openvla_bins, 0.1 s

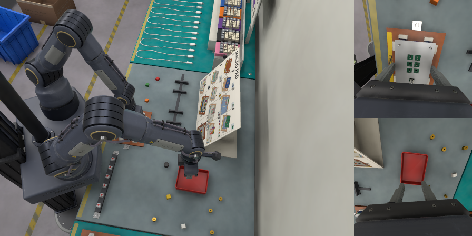R 46 199 1039, -2 53 85, 2 85 -53, 46. L -211 23 1248, -3 53 85, 99 15 -6, 95. Base. Camera 1912, 2 -53 -85

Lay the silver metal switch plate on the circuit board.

128 128 128 128 128 128 107 128 128 128 128 128 128 254 128 128 128
